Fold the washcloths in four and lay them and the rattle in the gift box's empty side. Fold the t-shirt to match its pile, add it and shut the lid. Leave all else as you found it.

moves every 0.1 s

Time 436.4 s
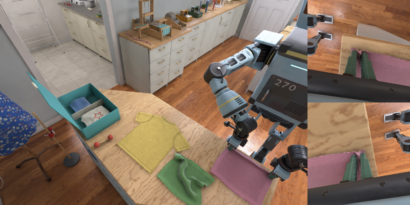C544 R611700363500600499572501570009e584615428 L649700325500600500428500430008e721627300

R500502501500500500497
L500502499500500500497
hold
hold
hold
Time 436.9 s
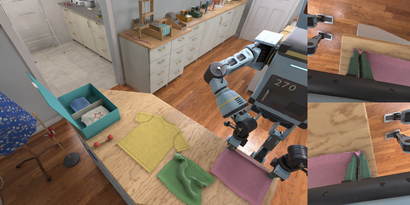C544 R611700363500600499572501570005e584615428 L649700326500600500428500431004e721627300

R500502500501500499508
L500502499500500500508
hold
L501502499500499499508
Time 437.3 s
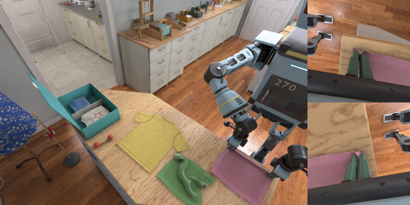C544 R612700363500600500572500570006e584615428 L649700325500600500428500431005e721627300

hold
L500502499500500500500
hold
hold
R500502501500500500504 L501502499500500500504
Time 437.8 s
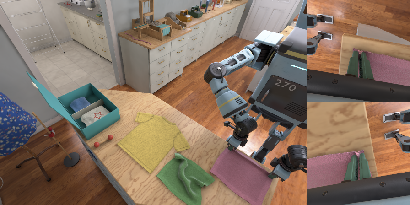C544 R612700363500600500572500570006e584615428 L649700325500600500428500430005e721627300

hold
R499502500500500500504
hold
hold
R500496500e500494499 L500496499
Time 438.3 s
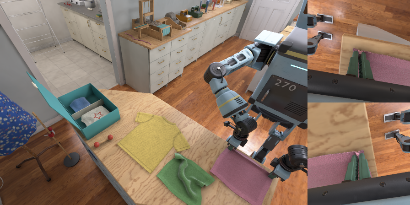C544 R611700363500600500571500570004e584615428 L649700325499600500428499430004e721627300

R499489500 L499489499
R499481499 L498481499e498487497
R500476499 L498476500
R499473498 L497473500
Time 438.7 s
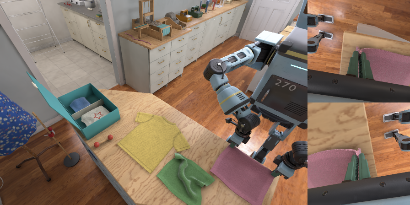C544 R611691362500600499571500570004e583610428 L648691325499600500428499430004e721623298

R499473498 L498473499
R499474498 L498474499
R498474499 L498474499
R498474498 L499474499
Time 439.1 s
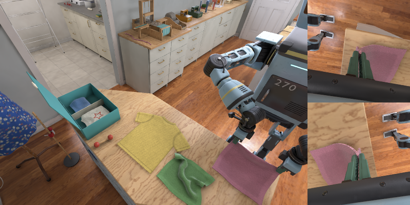C544 R610679361500600500572500570004e581604430 L648679325500600500428499430004e720617297

R499474498e499484500 L498473499
R499474498e499483500 L498474498
R498474499e500485502 L498474498
R498473499 L499473499
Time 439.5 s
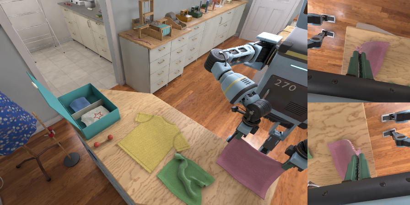C544 R610666361500600500571500570004e581597430 L647667324500600499428499430004e720612296

R499473500 L499473500
R500476501 L500475501
R501474500 L501473501
R502474501 L502474501e500484498
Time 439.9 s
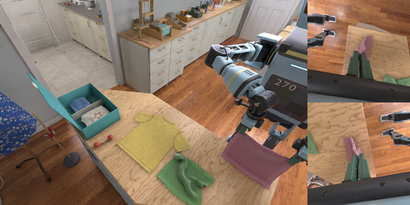C544 R610655361500600499571500570004e581592432 L647655324500600499428499430004e720606296

R502473502 L502473502501500500500
R502473503e502484502 L502473502
R502474502e503483502 L502473502
R502479501 L501480502
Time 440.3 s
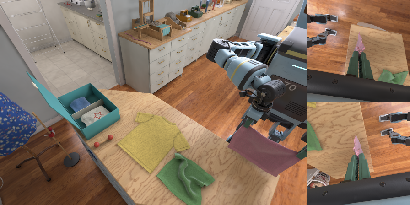C544 R611643362500600499571500570004e582585433 L648643325499600500428500431004e720599295

R501487501 L501488501
R500493501 L500493500
L500497500
hold
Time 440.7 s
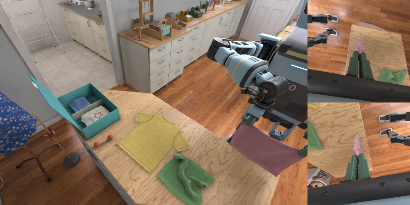C544 R611640362500600500571500570004e582583433 L648641325500600500428500430004e720598296

hold
hold
hold
hold
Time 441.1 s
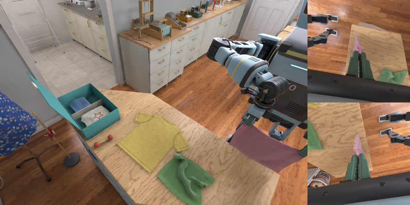C544 R611640362500600500571500570004e582583433 L648641325500600500428500431004e720598296

hold
hold
hold
hold
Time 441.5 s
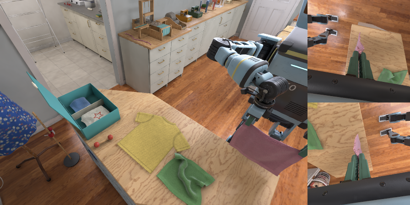C544 R611641362500600500571500570004e582583433 L648641325500600500428500431004e720598296

hold
hold
hold
hold
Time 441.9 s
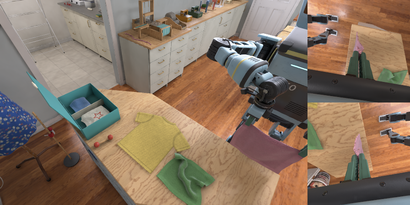C544 R611641362500600500571500570004e582583433 L648641325500600500428500431004e720598296

hold
hold
hold
hold
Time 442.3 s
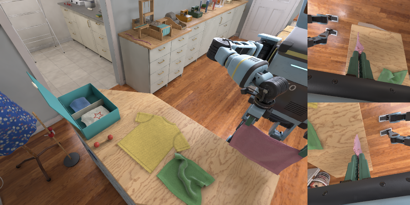C544 R611641362500600500571500570004e582583433 L648641325500600500428500430004e720598296

hold
hold
hold
hold
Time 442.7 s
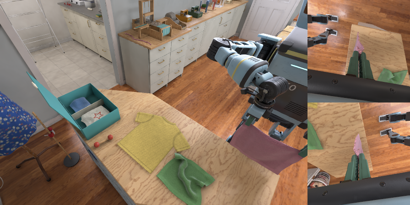C544 R611641362500600500571500570004e582583433 L648641325500600500428500430004e720598296

hold
hold
hold
hold
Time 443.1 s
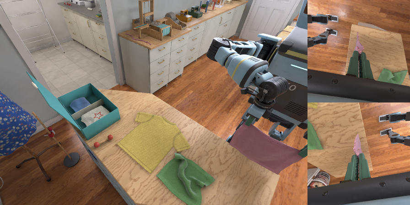C544 R611641362500600500571500570004e582583433 L648641325500600500428500430004e720598296

hold
hold
hold
hold
hold
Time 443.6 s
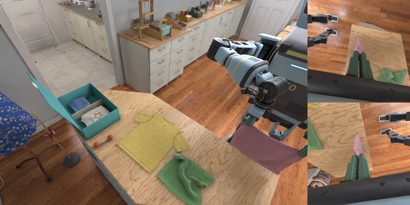C544 R611641362500600500571500570004e582583433 L648641325500600500428500430004e720598296

hold
hold
R501504501 L501504501
R502509502 L502509502
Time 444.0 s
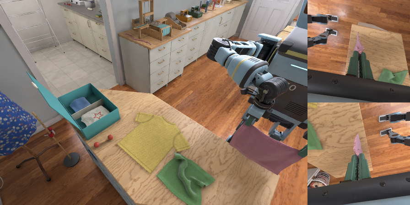C544 R612642363500600500571500570004e582584433 L649642326500600500428500431004e720598296

R501514501 L501514501
R499516498 L498516498
R494515494 L494515494
R490513490 L490513490
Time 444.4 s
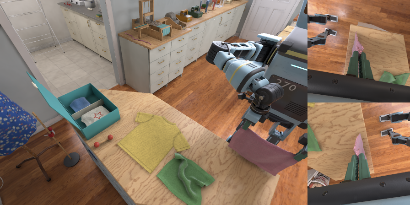C544 R610648361500600500571500570004e581587433 L647648324500600500428500430004e720601296

R489513488500501500500 L489513488
R488513487 L488514487
R487514488 L488513487
R488514489 L489514488
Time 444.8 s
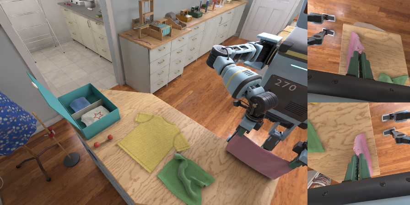C544 R605653356500600500572500569004e582591429 L642653319500600501428500430004e717604297

R489514489e503505492 L489515489
R489515488 L488515489
R488514488 L489514488
R488514489 L489514488
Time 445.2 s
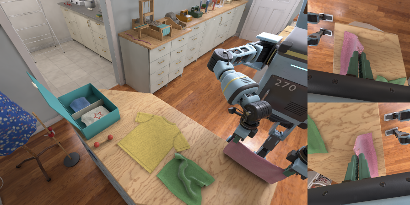C544 R599661351500600500572500569004e584595426 L636661314500600500428500430004e713607298

R489515489 L489515489
R489515489 L489515489
R489514489 L489514488
R489515488 L489515488e489503505
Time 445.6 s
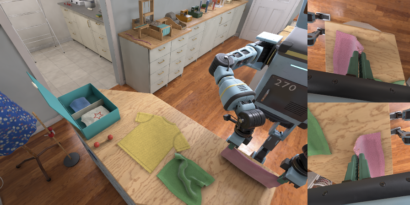C544 R594667346500600500572500569004e585599422 L631667309500600501428500430004e709611300

R489515488 L489515488
R489515489 L489514489499500500500
R489514489 L490514489
R489514489 L490514489
